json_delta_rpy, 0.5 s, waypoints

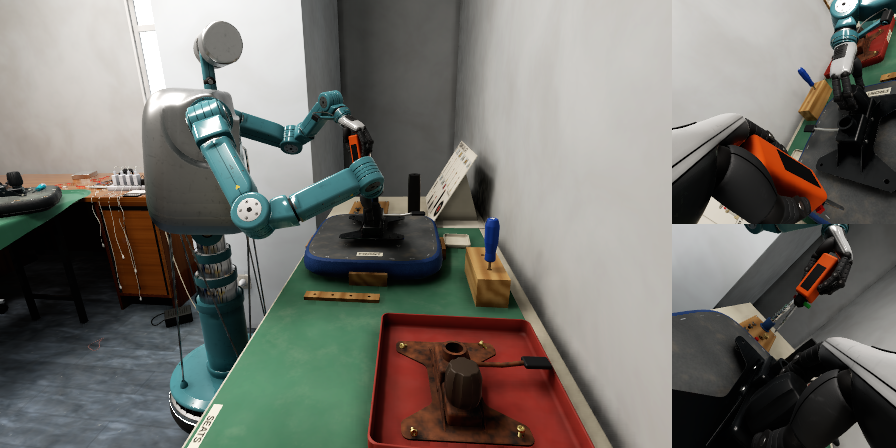R 485 -319 155, 20 28 -94, 38 86 34, 48, tips 15 11 124, 24 74 125, 6 74 126. L 527 -61 292, 9 -15 -98, -52 84 -17, 36, tips 16 -22 124, 21 -73 126, 4 -74 125. Base. Camera 141 -1341 492, 21 92 -32, 97 -24 -5

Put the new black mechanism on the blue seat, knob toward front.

{"right": {"position": {"x": -0.6, "y": 0.8, "z": -7.4}, "rotation": {"roll": 1.4, "pitch": -0.7, "yaw": -0.1}, "grip": 0.34, "thumb": {"thumb_x": 1.9, "thumb_y": 32.0, "thumb_z": -6.3}, "index": {"index_x": -1.9, "index_y": -16.0, "index_z": -3.9}, "middle": {"middle_x": -0.1, "middle_y": -15.9, "middle_z": -5.8}}, "left": {"position": {"x": -1.1, "y": 0.3, "z": 1.6}, "rotation": {"roll": -0.1, "pitch": -0.1, "yaw": 0.0}, "grip": 0.22, "thumb": {"thumb_x": 3.3, "thumb_y": -30.1, "thumb_z": -10.1}, "index": {"index_x": -0.9, "index_y": 22.3, "index_z": -6.3}, "middle": {"middle_x": 0.1, "middle_y": 7.6, "middle_z": -2.5}}, "base": {"forward": -0.1, "left": -0.2, "turn_left": 0.0}}
